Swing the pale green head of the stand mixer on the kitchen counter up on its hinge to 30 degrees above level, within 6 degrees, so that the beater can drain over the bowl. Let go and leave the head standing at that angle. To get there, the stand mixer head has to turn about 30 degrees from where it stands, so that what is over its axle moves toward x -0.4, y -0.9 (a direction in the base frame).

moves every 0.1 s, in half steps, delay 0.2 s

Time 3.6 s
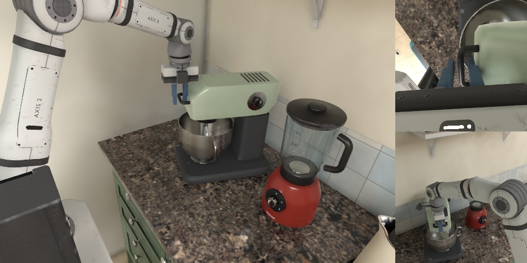C532 R485601456500600500596500528022e428518387

hold
hold
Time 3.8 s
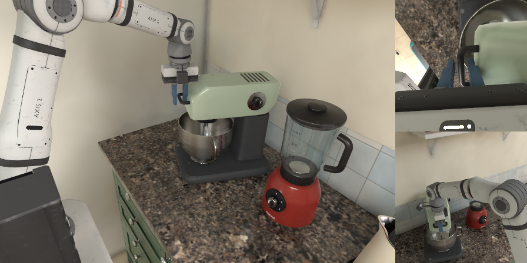C532 R485601456500600500596500528022e428518387

hold
hold
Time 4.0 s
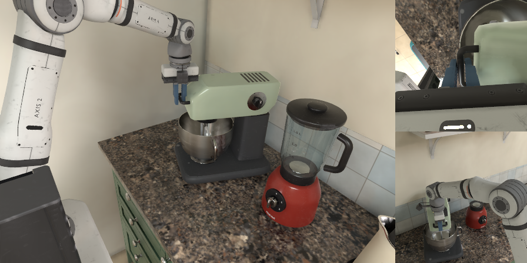C532 R485601456500600500596500528013e429518387

hold
hold
